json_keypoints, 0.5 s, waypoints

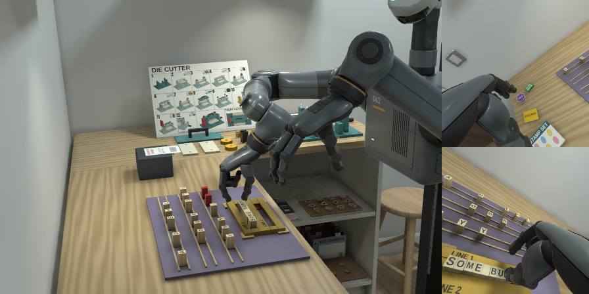R 514 -89 891, 0 1 -100, 94 -34 0, 13, tips 17 26 124, 25 66 125, 6 44 75, -13 40 66. L 503 336 1111, 0 0 -100, -100 0 0, 96, tips 17 13 122, 29 -106 123, 6 -107 125, -18 -107 121. Camera 875 1170 1449, -24 -92 -31, -96 26 -4
{"right": {"points": [514.1, -91.0, 1011.1, 498.8, -83.8, 891.2, 529.6, -95.1, 891.1], "thumb": [16.9, 25.9, 123.6], "index": [25.3, 66.5, 124.9], "middle": [5.6, 43.9, 74.5], "ring": [-13.1, 40.1, 66.3]}, "left": {"points": [503.3, 335.9, 1231.2, 445.4, 336.0, 1111.1, 561.4, 336.0, 1111.2], "thumb": [16.9, 12.7, 121.9], "index": [29.1, -106.0, 123.5], "middle": [5.6, -106.9, 124.6], "ring": [-18.0, -107.0, 121.0]}}

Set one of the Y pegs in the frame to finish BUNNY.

{"right": {"points": [572.9, -27.4, 1007.1, 558.3, -21.0, 887.0, 589.0, -32.3, 887.2], "thumb": [17.0, 25.7, 123.6], "index": [24.9, 66.3, 124.9], "middle": [5.6, 43.9, 74.6], "ring": [-13.2, 40.5, 66.0]}, "left": {"points": [504.2, 337.0, 1230.8, 446.1, 336.9, 1110.9, 562.1, 337.0, 1110.8]}}
